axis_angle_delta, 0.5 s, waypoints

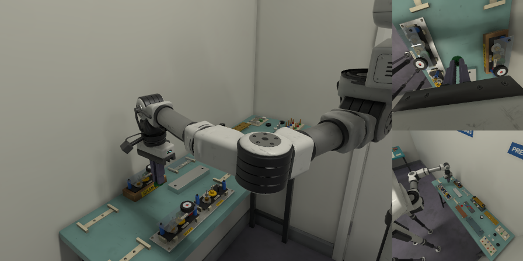R 696 285 909, 1 1 -100, 100 0 1, 9. Base. Camera 160 734 1347, 60 -70 -39, -78 -63 -5

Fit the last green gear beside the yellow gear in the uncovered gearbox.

position: -10.1 -13.5 -0.1; rotation: -0.76 0.64 0.08 0.5; gripper: 0.0
base: 0.0 0.0 0.0
